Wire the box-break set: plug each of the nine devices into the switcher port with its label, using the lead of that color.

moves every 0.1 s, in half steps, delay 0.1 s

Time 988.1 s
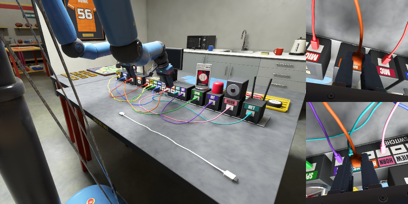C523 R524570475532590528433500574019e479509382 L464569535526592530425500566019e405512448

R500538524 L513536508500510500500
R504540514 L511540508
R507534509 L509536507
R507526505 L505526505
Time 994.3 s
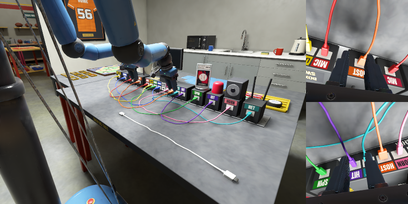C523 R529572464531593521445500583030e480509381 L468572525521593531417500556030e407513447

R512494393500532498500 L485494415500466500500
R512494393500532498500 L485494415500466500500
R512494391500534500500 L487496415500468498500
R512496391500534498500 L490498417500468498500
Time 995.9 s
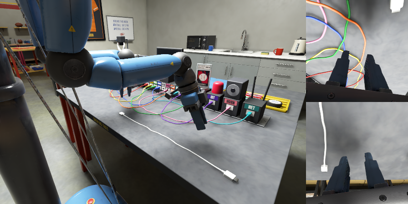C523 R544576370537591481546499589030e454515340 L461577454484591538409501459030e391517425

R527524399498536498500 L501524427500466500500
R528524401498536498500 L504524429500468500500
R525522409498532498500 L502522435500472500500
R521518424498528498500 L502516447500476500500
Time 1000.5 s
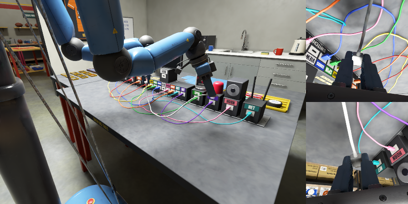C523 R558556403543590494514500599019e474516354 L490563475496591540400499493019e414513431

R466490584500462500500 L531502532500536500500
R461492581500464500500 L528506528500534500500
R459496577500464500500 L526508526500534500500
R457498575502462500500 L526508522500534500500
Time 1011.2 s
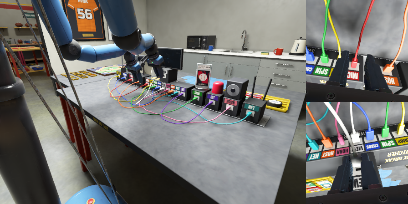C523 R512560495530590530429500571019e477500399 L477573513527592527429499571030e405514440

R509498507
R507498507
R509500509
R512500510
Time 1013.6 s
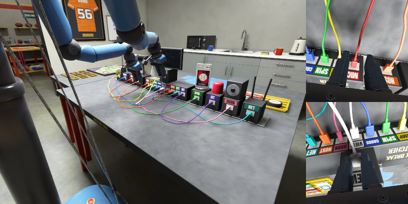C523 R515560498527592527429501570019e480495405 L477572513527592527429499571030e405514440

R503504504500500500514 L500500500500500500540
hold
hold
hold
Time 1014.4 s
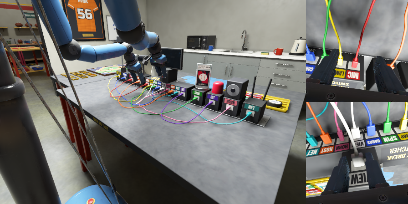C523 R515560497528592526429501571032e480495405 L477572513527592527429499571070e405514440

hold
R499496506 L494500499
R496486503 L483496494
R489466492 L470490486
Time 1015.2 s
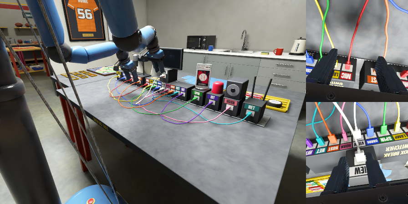C523 R510552490528592528429500570033e478501398 L465568508528592528429500571070e397516432

R463496413502500498500 L433470472502500498500
R468500422502500498500 L440474479
R476500433 L449478485502500500500
R484500450500502498500 L464484489
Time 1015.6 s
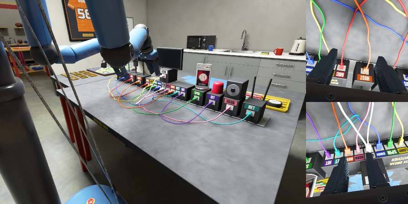C523 R502551470529591530429500570033e471512376 L450561502529591529430500571070e387516419

R489500469 L479490493
R496502484500500500500 L490496498500500500500
R499502496
hold
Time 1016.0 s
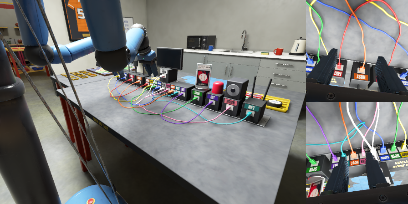C523 R500551466530591530429500571033e470514371 L446560501530591529430500571070e386516417

hold
hold
hold
hold
hold
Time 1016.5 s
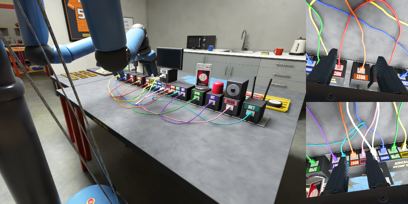C523 R500551466530591530429500571033e470514371 L447560501529591529430500571070e386516417

hold
hold
hold
hold
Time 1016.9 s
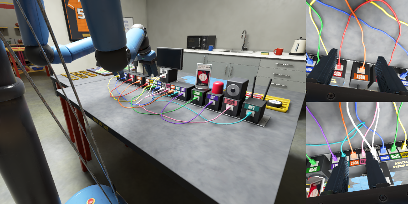C523 R500551466530591529429500571033e470514371 L447560501529591529430500571070e386516417

hold
hold
hold
hold
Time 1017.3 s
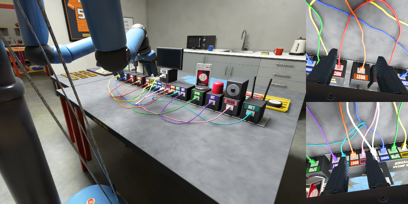C523 R500551466530591530429500571033e470514371 L447560501529591529430500571070e386516417

done
